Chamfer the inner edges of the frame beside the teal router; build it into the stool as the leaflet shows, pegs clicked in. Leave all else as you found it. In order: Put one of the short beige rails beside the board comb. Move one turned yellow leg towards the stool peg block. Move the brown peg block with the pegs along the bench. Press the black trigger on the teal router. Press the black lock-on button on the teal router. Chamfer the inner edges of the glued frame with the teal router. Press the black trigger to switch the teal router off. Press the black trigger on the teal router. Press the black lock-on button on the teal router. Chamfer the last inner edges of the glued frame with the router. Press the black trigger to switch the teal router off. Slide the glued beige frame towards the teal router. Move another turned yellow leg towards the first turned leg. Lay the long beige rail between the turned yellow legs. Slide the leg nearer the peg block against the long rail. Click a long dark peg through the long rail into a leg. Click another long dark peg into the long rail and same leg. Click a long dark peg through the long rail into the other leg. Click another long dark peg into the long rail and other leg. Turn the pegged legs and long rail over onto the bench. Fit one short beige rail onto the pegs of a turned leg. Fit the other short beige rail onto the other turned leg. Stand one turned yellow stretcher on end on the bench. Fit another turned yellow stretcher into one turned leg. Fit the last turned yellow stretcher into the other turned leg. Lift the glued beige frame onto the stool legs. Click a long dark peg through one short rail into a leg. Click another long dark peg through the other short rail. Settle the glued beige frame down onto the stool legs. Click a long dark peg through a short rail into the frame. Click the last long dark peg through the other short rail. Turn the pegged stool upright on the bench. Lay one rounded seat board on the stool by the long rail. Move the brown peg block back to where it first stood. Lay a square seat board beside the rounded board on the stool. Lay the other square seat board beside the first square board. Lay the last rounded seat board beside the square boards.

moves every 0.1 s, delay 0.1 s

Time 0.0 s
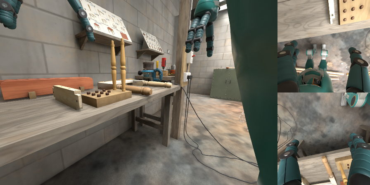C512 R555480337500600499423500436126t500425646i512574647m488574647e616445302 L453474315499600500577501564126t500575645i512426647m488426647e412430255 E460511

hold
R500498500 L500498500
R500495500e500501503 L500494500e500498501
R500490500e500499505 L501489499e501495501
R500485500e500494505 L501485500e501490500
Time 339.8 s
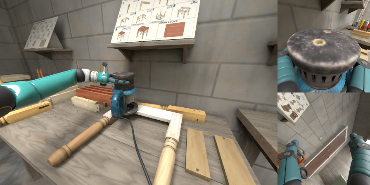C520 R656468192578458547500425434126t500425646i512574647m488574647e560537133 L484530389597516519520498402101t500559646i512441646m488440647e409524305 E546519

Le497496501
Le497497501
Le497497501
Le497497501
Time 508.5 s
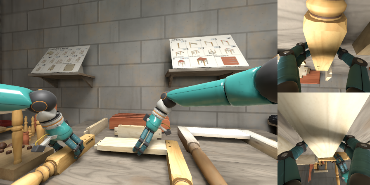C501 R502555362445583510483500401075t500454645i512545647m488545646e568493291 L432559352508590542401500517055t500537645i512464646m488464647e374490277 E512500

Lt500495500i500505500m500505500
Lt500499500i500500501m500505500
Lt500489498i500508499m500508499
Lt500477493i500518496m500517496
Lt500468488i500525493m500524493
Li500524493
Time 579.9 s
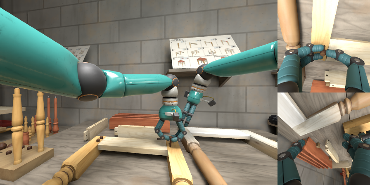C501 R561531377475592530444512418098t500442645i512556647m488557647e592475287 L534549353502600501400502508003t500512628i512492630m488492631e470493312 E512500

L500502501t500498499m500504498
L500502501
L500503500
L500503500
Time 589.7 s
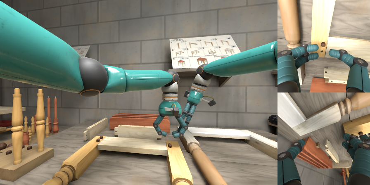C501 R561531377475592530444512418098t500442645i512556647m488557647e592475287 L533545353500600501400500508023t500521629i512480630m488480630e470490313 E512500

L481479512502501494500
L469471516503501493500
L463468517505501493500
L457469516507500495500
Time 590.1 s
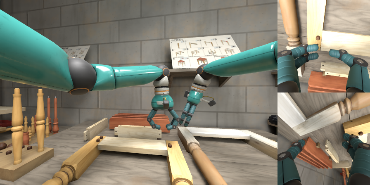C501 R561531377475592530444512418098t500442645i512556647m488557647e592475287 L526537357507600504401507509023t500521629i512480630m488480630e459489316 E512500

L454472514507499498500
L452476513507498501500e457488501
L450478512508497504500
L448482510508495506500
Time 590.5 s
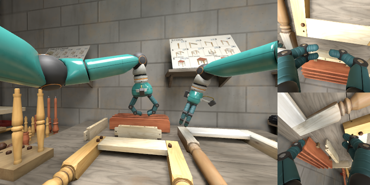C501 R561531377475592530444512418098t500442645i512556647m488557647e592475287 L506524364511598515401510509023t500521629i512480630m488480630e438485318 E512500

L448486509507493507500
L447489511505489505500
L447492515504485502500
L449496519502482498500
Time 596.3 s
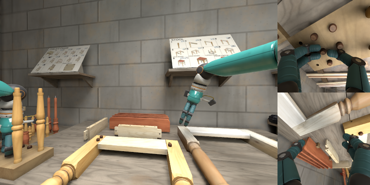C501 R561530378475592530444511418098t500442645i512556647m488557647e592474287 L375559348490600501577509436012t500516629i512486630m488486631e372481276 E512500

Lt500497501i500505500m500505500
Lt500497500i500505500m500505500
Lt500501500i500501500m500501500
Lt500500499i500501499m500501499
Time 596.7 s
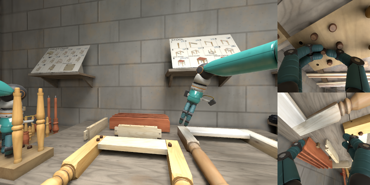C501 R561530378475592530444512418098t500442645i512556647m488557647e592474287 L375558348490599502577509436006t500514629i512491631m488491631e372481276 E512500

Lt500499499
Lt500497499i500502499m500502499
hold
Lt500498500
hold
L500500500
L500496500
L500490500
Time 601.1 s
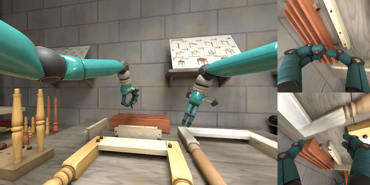C501 R564531379479592534443516419098t500442645i512556647m488557647e594474286 L493518405517587546435545439006t500514629i512491630m488491631e438481318 E512500

L547506471493516505500
L546508468493517506500
L543513466492518508500
L540517464491518508500
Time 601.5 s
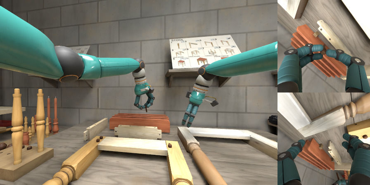C501 R564531379479592534443516419098t500442645i512556647m488557647e594475286 L514522391519593532417533454006t500514629i512491630m488491631e451481318 E512500

L536522462491518509500
L531525462491519510500
L527530461490519511500
L522533462489518511500
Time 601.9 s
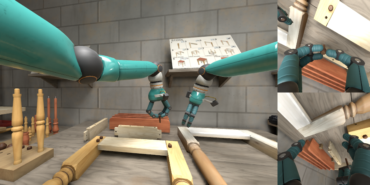C501 R564531379479592534443516419098t500442645i512556647m488557647e594475286 L529532374512598514404515477006t500514629i512491630m488491631e466482315 E512500

L515530468491515509500
L508522477494511506500
L502512487496506504500
hold
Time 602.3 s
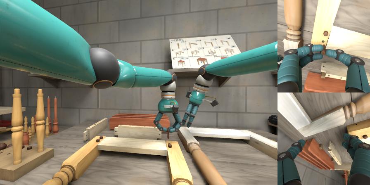C501 R564531379479592534443516419098t500442645i512556647m488557647e593474286 L534544361501600500400501496006t500514629i512491630m488491631e479485310 E512500

L500500500
hold
L501501500501500500500
L502504501503500499500
L502507501505500498500
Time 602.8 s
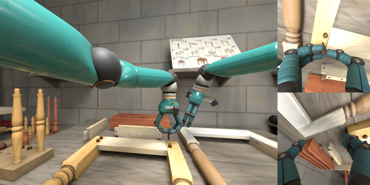C501 R564531379479592534443516419098t500442645i512556647m488557647e594474286 L535544360500600500400500497006t500514629i512491630m488491631e480485310 E512500

L501507500
L501504500
L501502500
hold
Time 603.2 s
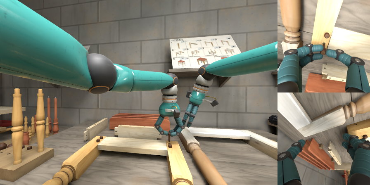C501 R564531379479592534443516419098t500442645i512556647m488557647e594474286 L535547361502600505400502497006t500514629i512491630m488491631e477488310 E512500

hold
hold
Lt500496498i500503499m500503499
hold
L499501499
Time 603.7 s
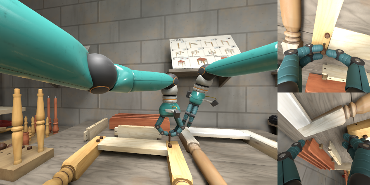C501 R564531379479592534443516419098t500442645i512556647m488557647e594475286 L535547361502600505400502497005t500513629i512491630m488491631e477488310 E512500

Li500503498m500504498
L499500499
L500500498
L500501499
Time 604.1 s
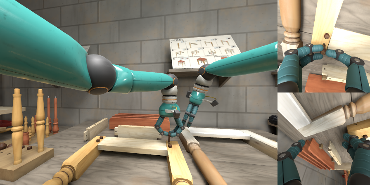C501 R564531379479592534443516419098t500442645i512556647m488557647e594475286 L535547360502600505400502497004t500513629i512491630m488491631e476489311 E512500

L500502501
L500502502
L500502501
L500502501
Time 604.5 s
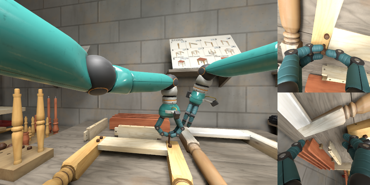C501 R564531379479592534443516419098t500442645i512556647m488557647e594475286 L535548360502600505400502497004t500513629i512491630m488491631e476489311 E512500

L500503501
L500503500
hold
L498505500
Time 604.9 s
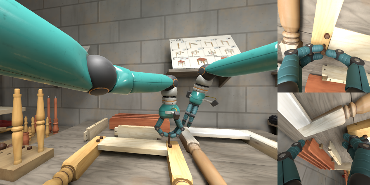C501 R564531379479592534443517419098t500442645i512556647m488557647e594475286 L535549361502600505400502497004t500513629i512491630m488491631e477489310 E512500

L498507500e497501501
L498507499
L497507500
hold
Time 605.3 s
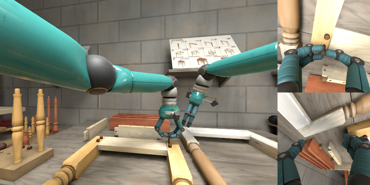C501 R564531379479592534443516419098t500442645i512556647m488557647e594475286 L535549361502600505400502497004t500513628i512491630m488492630e476489311 E512500

hold
hold
hold
L501499499
L502497499
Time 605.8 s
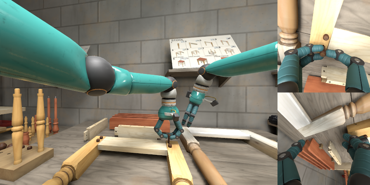C501 R564531379479592534443516419098t500442645i512556647m488557647e594474286 L535550360502600505400502497003t500512628i512492630m488493630e476490311 E512500

hold
L501499500
hold
hold
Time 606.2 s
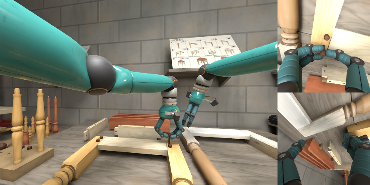C501 R564531379479592534443516419098t500442645i512556647m488557647e594474286 L535549360502600505400502497003t500513628i512492630m488493630e476489311 E512500

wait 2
L501500500
L501501500
L501502500
L500503500
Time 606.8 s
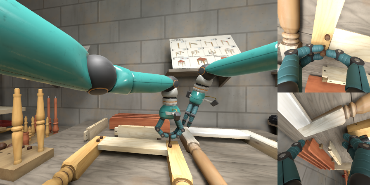C501 R564531379479592534443516419098t500442645i512556647m488557647e594474286 L536549360502600505400502497003t500513628i512492630m488493630e477489310 E512500

L500504500
L500504500
L500504500
L500504500
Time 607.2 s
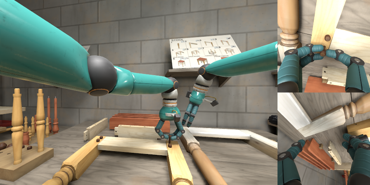C501 R564531379479592534443516419098t500442645i512556647m488557647e594474286 L535551360502600505400502497003t500513628i512492630m488493630e477490310 E512500

L500503500
hold
L500501499
hold
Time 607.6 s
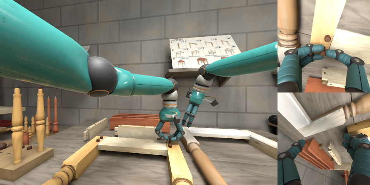C501 R564531379479592534443516419098t500442645i512556647m488557647e594474286 L535552360502600505400502497003t500513628i512492630m488493630e477490310 E512500

hold
hold
L500501500
L499503500
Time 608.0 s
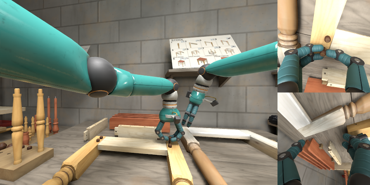C501 R564531379479592534443516419098t500442645i512556647m488557647e594474286 L535552360502600505400502497003t500513628i512492630m488493630e477490310 E512500

L499504500
L499504500
L499504500
hold
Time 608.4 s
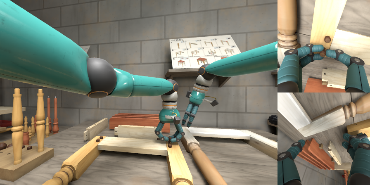C501 R564531379479592534443517419098t500442645i512556647m488557647e594474286 L535553360502600505400502497003t500512628i512492630m488493630e477491310 E512500

hold
Li500502500m500502500
Lt500499500i500501500m500501500
Lt500501500i500499500m500499500
Lt500502500i500498500m500498500
Lt500504500i500496500m500496500
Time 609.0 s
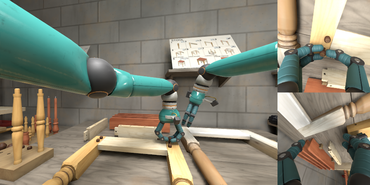C501 R564531379479592534443516419098t500442645i512556647m488557647e594474286 L535553360502600505400502497004t500513628i512491630m488492630e477491310 E512500

Lt500504500i500496500
Lt500502500m500497500
Lt500499500i500498500m500498500
Lt500499500i500498500m500498500
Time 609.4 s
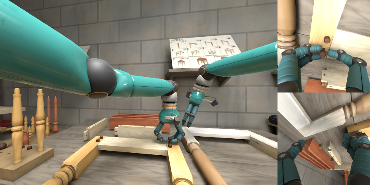C501 R564531379479592534443516419098t500442645i512556647m488557647e594474286 L535554360502600505400502497012t500517628i512487630m488489630e477491310 E512500

L500499500m500497500
L500498500t500501501m500497501
L500497500i500499501
L500496500
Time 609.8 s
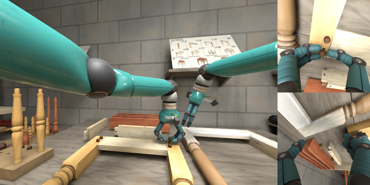C501 R564531379479592534443516419098t500442645i512556647m488557647e594474286 L535554360502600505400502497013t500516628i512485630m488486630e476491310 E512500

L499492501499500500500
L498488501497500501500
L498489500
L499493500498500500500
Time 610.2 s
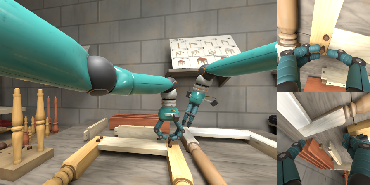C501 R564531379479592534443516419098t500442645i512556647m488557647e594474286 L535550360501600502400501497015t500517629i512485631m488485631e477489310 E512500

R500500500 L499496500
hold
hold
hold
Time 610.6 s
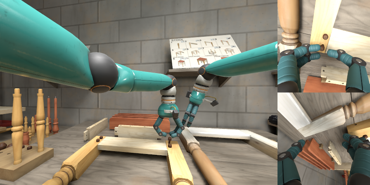C501 R564531379479592534443516419098t500442645i512556647m488557647e594474286 L534548360501600501400501497015t500517629i512485631m488485631e478488310 E512500

Lt500495501i500505500m500505500
hold
Lt500495500i500505500m500505500
Lt500496500i500505500m500505500
Lt500496500i500505500m500505500
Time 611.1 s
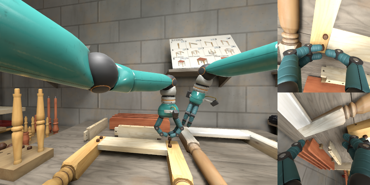C501 R564531379479592534443516419098t500442645i512556647m488557647e594474286 L534548360501600501400501497005t500512630i512489631m488490631e478488310 E512500

Lt500496500i500505500m500505500
Lt500496500i500504500m500504500
Lt500499499i500502499m500502499
Lt500493495i500506496m500506496
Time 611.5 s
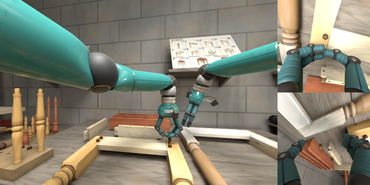C501 R564531379479592534443516419098t500442645i512556647m488557647e594474286 L534548360501600501400501497000t500507630i512495631m488495631e478488310 E512500

Lt500488490i500511493m500511493
L500501500t500484488i500514491m500513491
L500502500t500489493i500509495m500509495
L500504500t500495497i500505498m500505498
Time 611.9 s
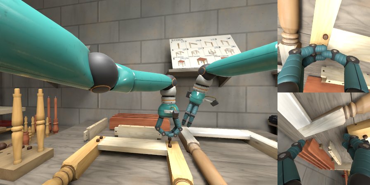C501 R564531379479592534443516419098t500442645i512556647m488557647e594474286 L534548360501600501400501497000t500502626i512499628m488499628e478488310 E512500

L500507500t500499500i500501500m500501500
L500509500t500502501i500498501m500498501
L500511501t500503502i500497501m500498501
L499513501t500496498i500503498m500504498
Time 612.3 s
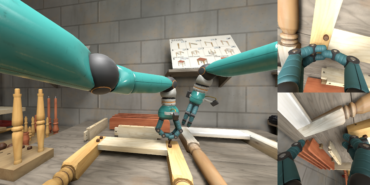C501 R564531379479592534443517419098t500442645i512556647m488557647e594474286 L535550360501600501400501497000t500504626i512498629m488497629e478489310 E512500

L499511500500500501500t500490494i500509494m500509494
L499512500t500486492i500512493m500512493
Lt500489494i500510495m500510495
Lt500491497i500508497m500508497
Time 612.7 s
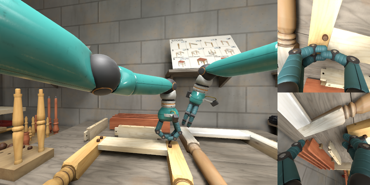C501 R564531379479592534443517419098t500442645i512556647m488557647e594475287 L534552361501600501400501497000t500502624i512500627m488500627e479489309 E512500

Lt500494499i500506498m500506498
Lt500495500i500504499m500504499
L501511498t500498501i500502500m500502500
L501513498t500500503i500500501m500500501
L501516499t500501504i500499502m500499502
L501518499
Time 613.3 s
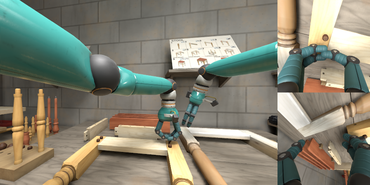C501 R564531379479592534443517419098t500442645i512556647m488557647e594475287 L534552361501600502400501497000t500503624i512500627m488500627e479489310 E512500

L501517498
hold
hold
L501515499
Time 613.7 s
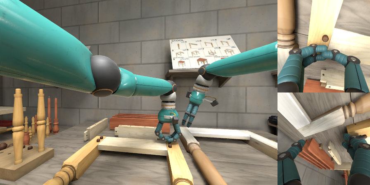C500 R564531379479592534443517419098t500442645i512556647m488557647e594475287 L534554361501600502400501497000t500504624i512500628m488500628e480490309 E512500

L501516499
hold
L501516498
hold
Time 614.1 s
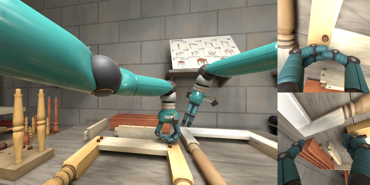C500 R564531379479592534443517419098t500442645i512556647m488557647e594475287 L534554361501600502400501497000t500504624i512500627m488500628e480490309 E512500

hold
L502513499
L502512499t500499503
L502506499t500503504i500494502m500494502
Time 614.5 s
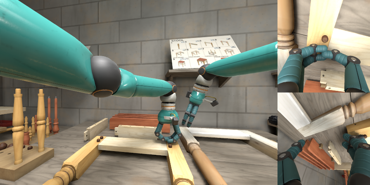C500 R564531379479592534443517419098t500442645i512556647m488557647e594475287 L534554361501600502400501497000t500504624i512500627m488500628e480490309 E512500

L501498499t500511505i500486503m500487503
L501488499t500516505i500483503m500486502
L500478499t500515504i500486502m500485502
L500477499i500491501
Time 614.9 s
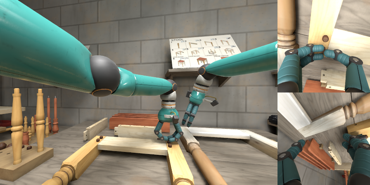C501 R564531379479592534443516419098t500442645i512556647m488557647e594474286 L534552360501600501400501497005t500512628i512490630m488490630e479489309 E512500

L499484500t500503500
L500492500
hold
hold
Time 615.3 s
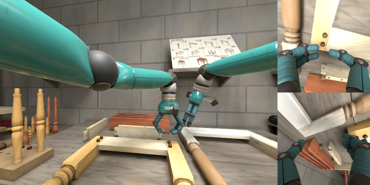C501 R564531379479592534443517419098t500442645i512556647m488557647e594474286 L534545360501600501400501497022t500520629i512481631m488481631e478486311 E512500

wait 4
L500501500
hold
hold
hold
Lt500502503i500498502m500498502
R500500500 Lt500513512i500486511m500487511
Lt500530517i500467517m500467517
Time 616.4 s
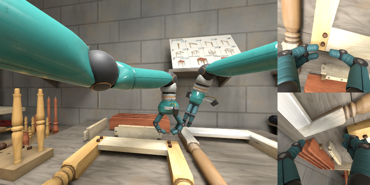C501 R564531379479592534443516419098t500442645i512556647m488557647e594474286 L534545360501600501400501497025t500522631i512480632m488480632e478486310 E512500

Lt500547513i500458514m500458514
Lt500537506i500463506m500463506
Lt500523500i500479500m500479500
Lt500511498i500487498m500487498
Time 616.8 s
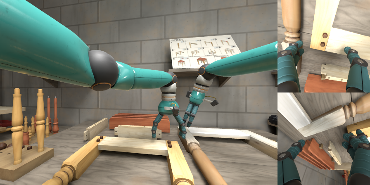C501 R564531379479592534443516419098t500442645i512556647m488557647e594474286 L534545360501600501400501497115t500567648i512435649m488435649e478486310 E512500

Lt500506498
hold
R505497501500502501500 L503497496502499501500t500492499i500508499m500508499
R514491502501506503500 L508492490505497504500t500488500i500512500m500511500
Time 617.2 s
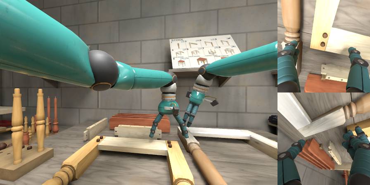C501 R565531379479592534443516419098t500442645i512556647m488557647e594474286 L534545360500600501400500496126t500574646i512426647m488427647e478486310 E512500

R525483503501510505500 L514489485510495506500t500489499i500510499m500510499e503495500
R532477502501513506500 L521487482515495507500t500491499i500510499m500510499
R535473501502515506500 L523489481517497506500t500493500i500510500m500511500
R534472500502515506500e518485489 L525493481518499504500t500494500i500512500m500512500
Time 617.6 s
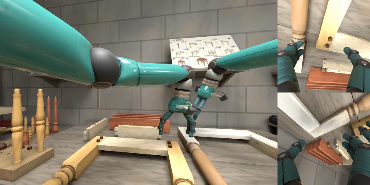C501 R576523380478590539429513430098t500442645i512556647m488557647e598472284 L542540354491598519401493490101t500560645i512442647m488442647e479485310 E512500

R533469498502515504500 L526496482519501502500t500494500i500512500m500511500
R531467495502515502500 L528497482519503500500t500494500i500504500m500504500
R525468494502513500500 L527498484517504499500t500493500i500505500m500504500
R517474494501510499500 L522499486513504499500i500501500m500501500
